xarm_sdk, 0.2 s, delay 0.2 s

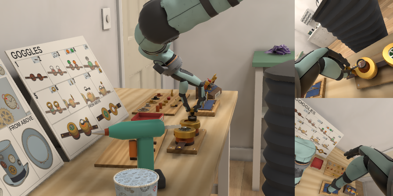R 405 2 406, 0 0 -100, 100 0 0, 81, tips 13 -10 103, 18 89 104, 3 90 105. L 376 67 78, 1 0 -100, 76 65 0, 6, tips 14 -31 104, 21 -50 105, 5 -50 105. Camera -214 1082 374, 57 -79 -22, -81 -58 -3
right.set_servo_cartesian([405.3, 1.6, 406.3, 179.9, 0.0, 90.0])
right.set_gripper_position(850)
right.move_thumb(12.6, -10.3, 103.3)
right.move_index(17.8, 89.0, 104.3)
right.move_middle(3.4, 89.6, 105.3)
left.set_servo_cartesian([375.5, 66.6, 78.2, 179.9, 0.4, 130.9])
left.set_gripper_position(69)
left.move_thumb(13.8, -30.5, 104.3)
left.move_index(20.7, -49.6, 105.4)
left.move_middle(4.5, -49.6, 104.6)

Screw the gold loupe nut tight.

right.set_servo_cartesian([405.2, 0.8, 406.3, 179.9, 0.0, 90.0])
left.set_servo_cartesian([374.2, 64.6, 78.7, 179.7, -0.1, 80.2])
left.set_gripper_position(0)
left.move_thumb(13.4, -40.7, 101.0)
left.move_index(19.3, -44.4, 103.3)
left.move_middle(4.7, -45.5, 103.2)
